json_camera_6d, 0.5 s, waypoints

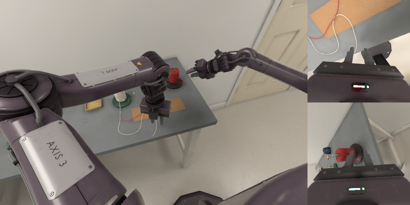R 203 -160 815, -54 6 84, 78 41 47, 28. L 15 79 633, 8 64 76, 96 15 -22, 30. Base. Camera 1425, -7 -64 -76
{"right": {"position": [0.203, -0.160, 0.815], "rotation": [0.315, -0.912, 0.264, 0.781, 0.407, 0.473], "gripper": 0.028}, "left": {"position": [0.015, 0.079, 0.633], "rotation": [0.256, -0.752, 0.608, 0.964, 0.149, -0.222], "gripper": 0.030}, "base": [0.000, 0.000, 0.000]}

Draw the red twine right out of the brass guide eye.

{"right": {"position": [0.201, -0.154, 0.773], "rotation": [0.442, -0.834, 0.329, 0.719, 0.549, 0.426], "gripper": 0.028}, "left": {"position": [0.015, 0.079, 0.633], "rotation": [0.256, -0.752, 0.608, 0.964, 0.149, -0.221], "gripper": 0.030}, "base": [0.000, 0.000, 0.001]}
